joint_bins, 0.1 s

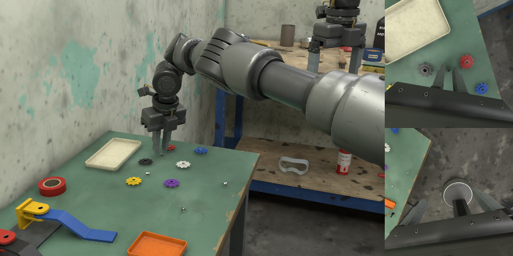R joints 137 -8 -110 87 -64 48 -172, 455 47 266, 0 0 -100, 0 -100 0, 110. L joints 97 15 -129 33 -62 28 126, 746 350 30, 21 3 -98, 14 -99 0, 18. Torso joints 623. Camera -227 740 523, 82 -41 -39, -44 -90 1

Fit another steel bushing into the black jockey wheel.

128 128 128 128 128 128 128 255 128 128 128 128 128 128 128 43 128
